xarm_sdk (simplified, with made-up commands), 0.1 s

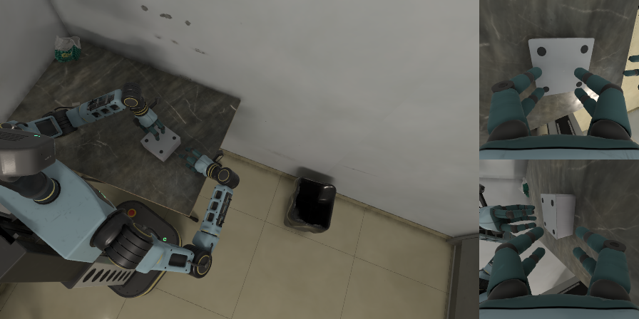R 436 -99 852, 0 89 -46, -1 -46 -89, 45, tips 19 -30 131, 19 32 131, -19 31 131, -19 -31 131. L 441 81 860, 0 -25 -97, -2 -97 25, 46, tips 18 30 131, 19 -33 131, -19 -32 131, -19 34 132. Base. Camera 138 -459 2024, 33 15 -93, 59 -81 8
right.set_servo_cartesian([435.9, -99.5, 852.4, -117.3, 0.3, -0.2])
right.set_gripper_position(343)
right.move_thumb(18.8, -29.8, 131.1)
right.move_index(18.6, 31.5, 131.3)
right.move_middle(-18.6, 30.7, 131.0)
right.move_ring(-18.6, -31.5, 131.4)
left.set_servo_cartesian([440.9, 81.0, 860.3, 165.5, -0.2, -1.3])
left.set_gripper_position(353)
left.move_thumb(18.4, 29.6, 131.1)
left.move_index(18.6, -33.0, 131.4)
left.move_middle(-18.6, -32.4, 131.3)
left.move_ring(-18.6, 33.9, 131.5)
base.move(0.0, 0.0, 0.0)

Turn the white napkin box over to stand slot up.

right.set_servo_cartesian([437.2, -76.6, 846.3, -114.5, 0.2, -0.6])
right.set_gripper_position(186)
right.move_thumb(18.8, -17.9, 131.1)
right.move_index(18.6, 19.5, 131.3)
right.move_middle(-18.6, 18.8, 131.0)
right.move_ring(-18.6, -19.0, 131.4)
left.set_servo_cartesian([440.9, 109.0, 862.8, 149.1, 0.1, -1.0])
left.set_gripper_position(197)
left.move_thumb(18.4, 17.7, 131.1)
left.move_index(18.6, -21.0, 131.4)
left.move_middle(-18.6, -20.4, 131.3)
left.move_ring(-18.6, 21.3, 131.5)
